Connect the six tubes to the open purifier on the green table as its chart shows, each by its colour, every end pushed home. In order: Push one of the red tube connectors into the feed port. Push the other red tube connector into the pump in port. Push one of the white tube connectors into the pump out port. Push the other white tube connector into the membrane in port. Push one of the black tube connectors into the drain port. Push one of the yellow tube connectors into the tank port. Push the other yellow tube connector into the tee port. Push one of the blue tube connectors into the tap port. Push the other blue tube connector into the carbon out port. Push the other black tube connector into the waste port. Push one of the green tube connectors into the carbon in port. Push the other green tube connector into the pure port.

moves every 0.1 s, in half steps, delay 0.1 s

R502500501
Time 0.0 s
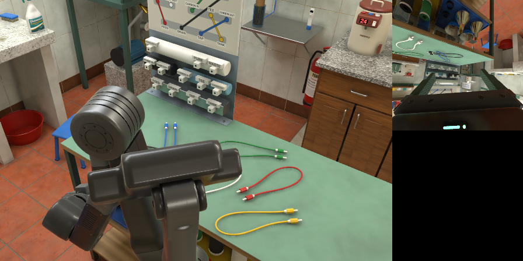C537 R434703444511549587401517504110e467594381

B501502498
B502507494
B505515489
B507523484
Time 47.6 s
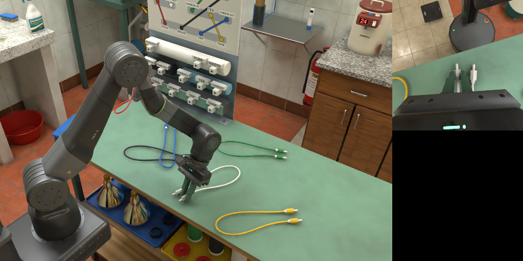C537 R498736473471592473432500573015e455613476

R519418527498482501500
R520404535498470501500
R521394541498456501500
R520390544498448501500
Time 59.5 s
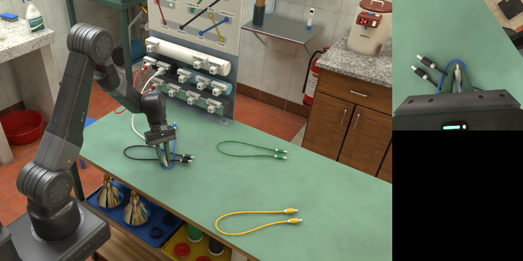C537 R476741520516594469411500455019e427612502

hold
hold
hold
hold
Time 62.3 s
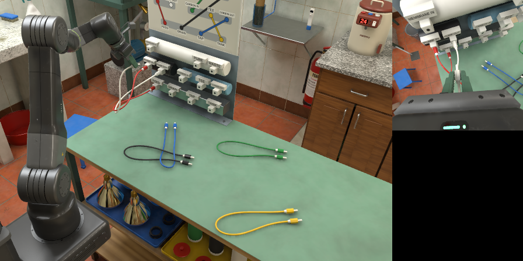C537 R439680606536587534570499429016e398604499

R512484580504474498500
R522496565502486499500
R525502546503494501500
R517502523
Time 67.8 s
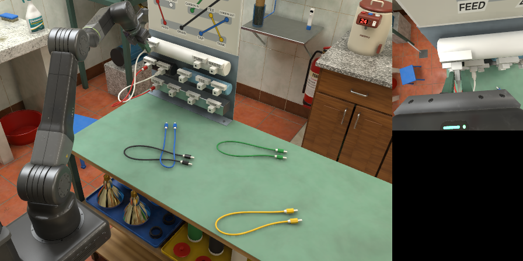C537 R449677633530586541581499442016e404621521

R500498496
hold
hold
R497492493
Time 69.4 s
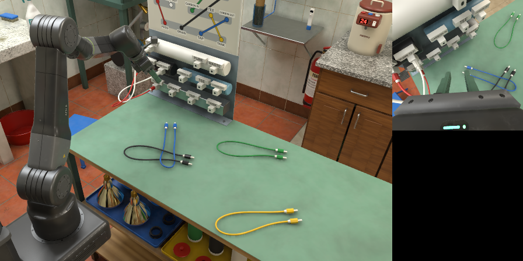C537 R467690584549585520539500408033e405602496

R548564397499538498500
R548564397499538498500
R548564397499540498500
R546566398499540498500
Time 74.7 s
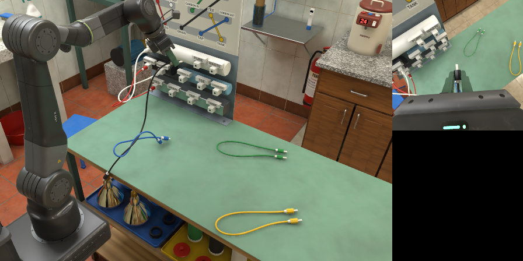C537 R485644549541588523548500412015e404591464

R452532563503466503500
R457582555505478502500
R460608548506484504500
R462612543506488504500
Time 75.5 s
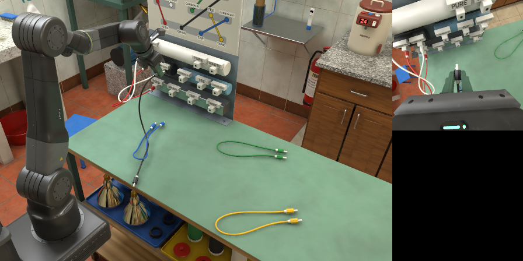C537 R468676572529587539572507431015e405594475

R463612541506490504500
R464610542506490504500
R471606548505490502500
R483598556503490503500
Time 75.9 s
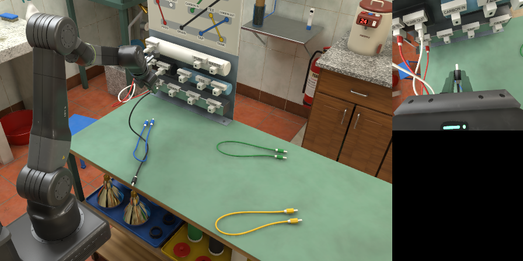C537 R460701582523586545577511438015e408599488

R501582561503494503500
R517562562503496501500
R532544562
R541532563
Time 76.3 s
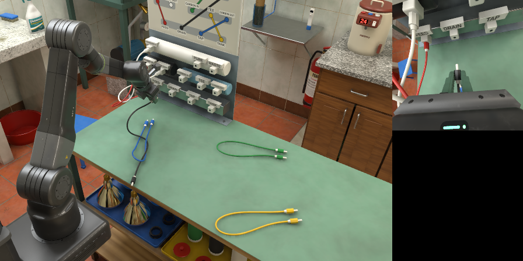C537 R460719595520586547580513442015e412610506

R537522553
R529514540502500499500
R516504521
R506500504
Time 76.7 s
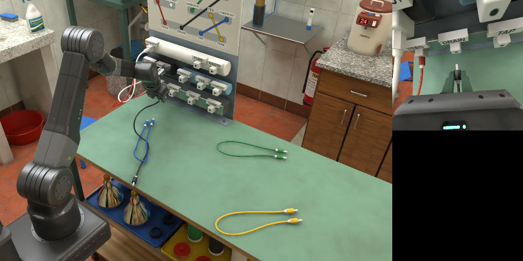C537 R467725607520586548581513442015e418619516

hold
hold
R506496508
R513496518501500502500
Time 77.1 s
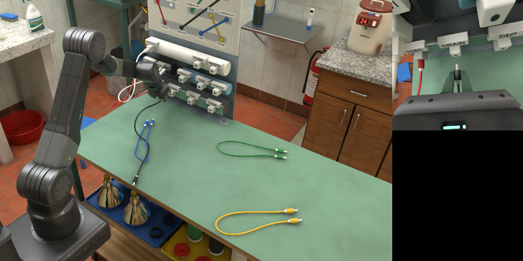C537 R468726608520585548581513442015e418620517

R514498516
R512498512
R509496509
R509498509
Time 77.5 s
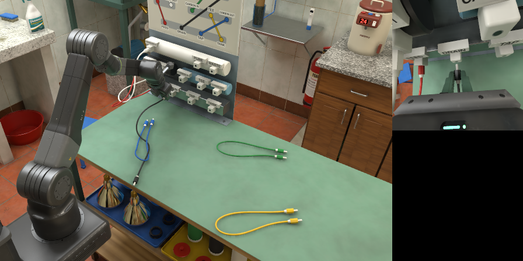C537 R471725612519586548581514442015e420623519

R509498509
R509498509
R510498513504500498500
R514498516
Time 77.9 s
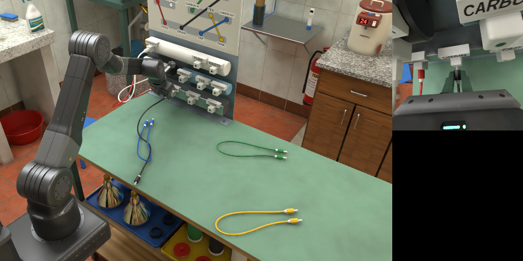C537 R473726614519586548581514443015e421625520

R514500516
R515500519
R511500515503500497500
hold
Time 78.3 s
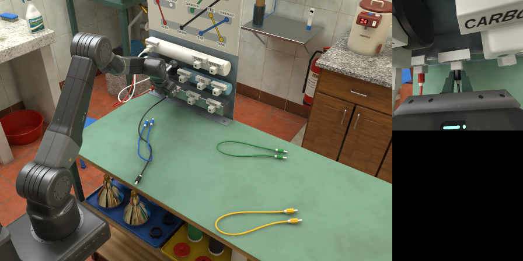C537 R474726616518586548581514443015e422626522

hold
hold
R504498505
R499498498504500498517
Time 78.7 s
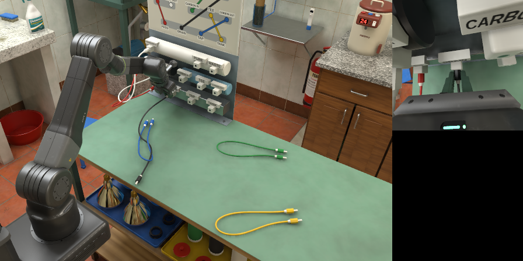C537 R474726616519586548581514443015e422626521

R498498496
hold
hold
R499498498500502500500
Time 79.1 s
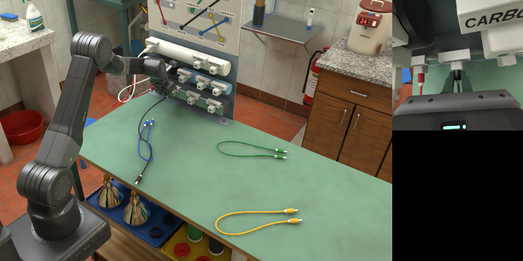C537 R474726616519585548581514443030e421625521

hold
R498494495
R494474476
R491456456
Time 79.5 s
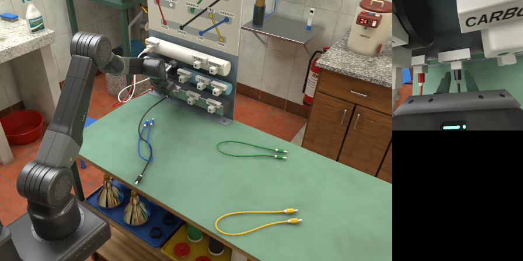C537 R474725616519586548581514442032e421625521

R505452434502504499500
R529462417499510498500
R553480404499514498500
R571494398498516496500
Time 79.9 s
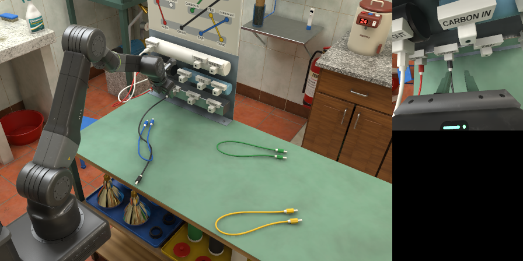C537 R477716600523585547578513439032e421613507

R576498396498518496500
R577498398499518498500
R578498395499518498500
R578500395497518497500
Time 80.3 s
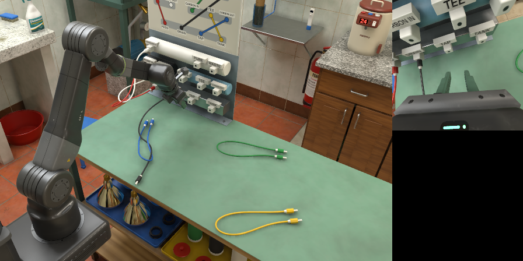C537 R491716580529585544570512430032e425609500

R576498396497516497500
R577498398498518496500
R577500398498518496500
R576500396497518497500
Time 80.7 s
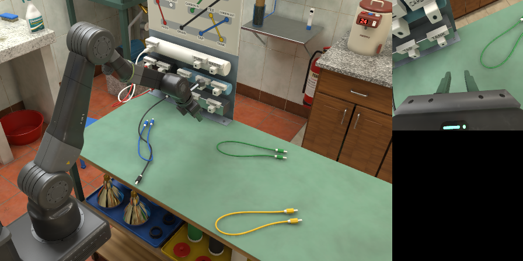C537 R509716557536585539561510421032e431607491

R576498396497518497500
R576498396498518496500
R576498396498518496500
R576498396497518497500
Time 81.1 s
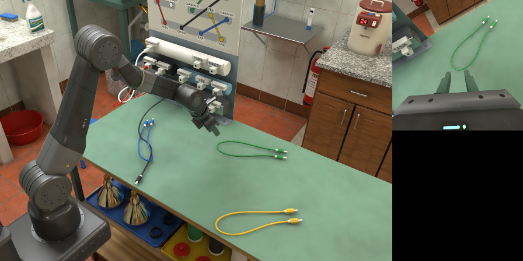C537 R526716534542585532550508414032e438606483

R574498397497518497500
R574498397497518497500
R574498397497518497500
R576498396498518496500
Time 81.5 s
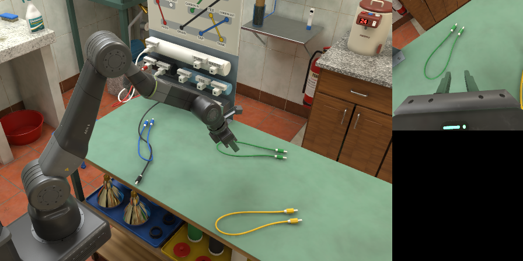C537 R545716508548584523536505407032e449609474

R574500397498518496500
R574502397497518497500
R574510397497518497500
R571518398497518497500
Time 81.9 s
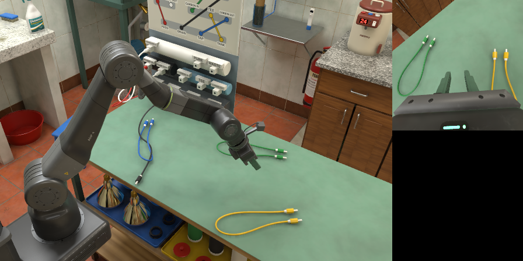C537 R562717485552584515524503403032e459614467

R567526404497516497500
R561532411497516497500
R547532429497514499500
R533526450497510499500
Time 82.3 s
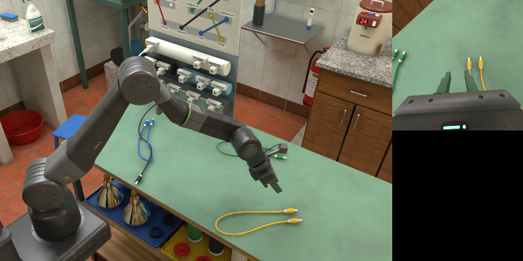C537 R577724465554584507512501401032e470622461

R515512476
R503502492
hold
hold
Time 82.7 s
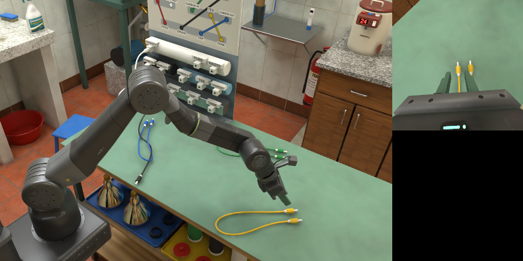C537 R580726460555584505509500400032e472624460

hold
hold
R496498502
R495498502
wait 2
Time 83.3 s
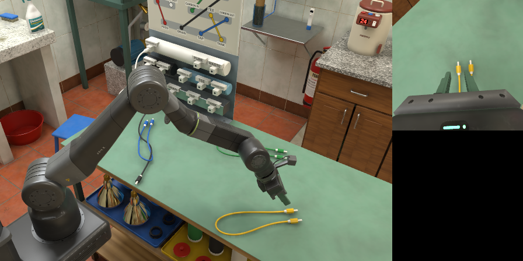C537 R580726461555584505509500400032e472624460

hold
R506518499
R514540498
R517548499
R514540498
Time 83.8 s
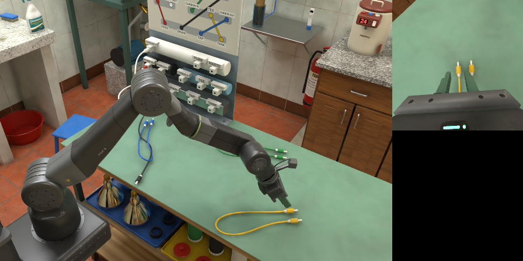C537 R582731460555584505509500400032e475627460

R509532500
R507524501
R507520501
R506520499
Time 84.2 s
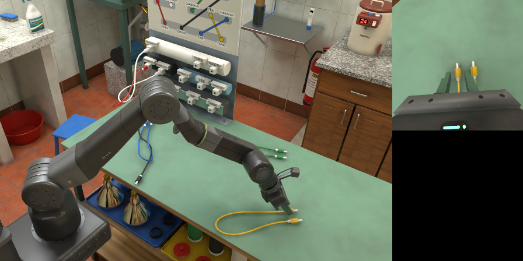C537 R585739461555584505509500400032e480634461

R502512499
hold
hold
R497498499502502499468
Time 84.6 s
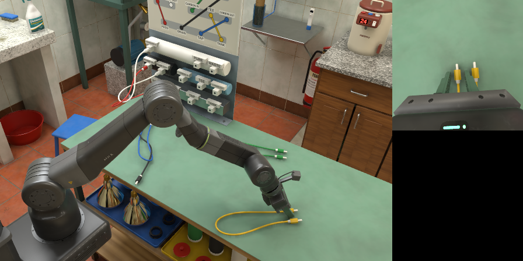C537 R586742460555584505509500400032e481635461

hold
R498498501500500500500
hold
hold
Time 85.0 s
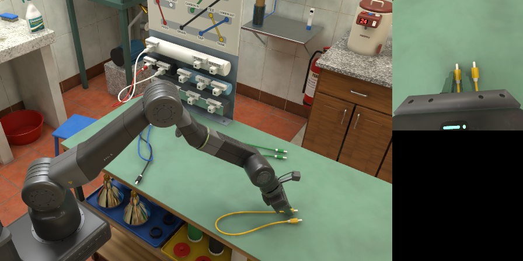C537 R586742460555584505508500400015e481635461

hold
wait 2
R486470498
R475440498
R472420502500498500500
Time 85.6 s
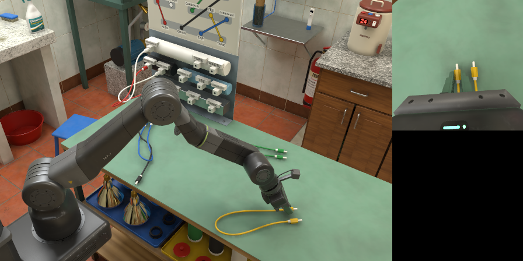C537 R584736460555583505508500400015e478630460

R476412506499494503500
R482398514499490503500
R490386522499488503500
R494380525500486504500
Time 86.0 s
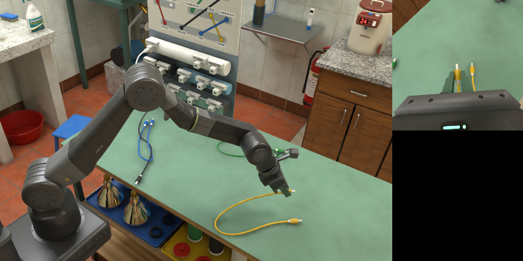C537 R580717463554584507513500401015e470622460

R496380526500484504500
R496380526500484504500
R494380527500484504500
R494378525499484503500
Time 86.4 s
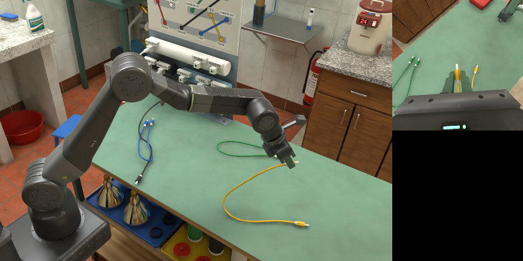C537 R580688469549586514526500404015e461613459

R494380525499486503500
R494380527499486503500
R494380527500484504500
R489382529500484504500
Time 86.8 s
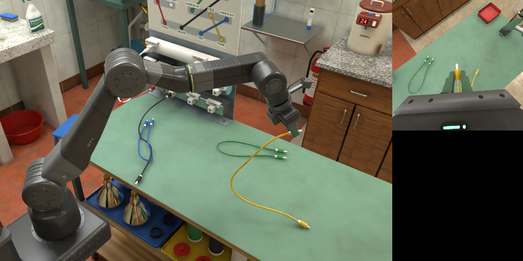C537 R579661475545587518537500407015e459612460

R482386534497484503500
R466394546499482503500
R449408558499480503500
R429428567498480501500
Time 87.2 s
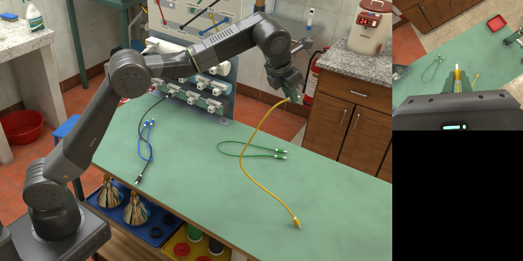C537 R574641483541588523548500412015e461614462

R415450575500482500500
R407472577500484500500
R405488576500484500500
R404498578502484499500
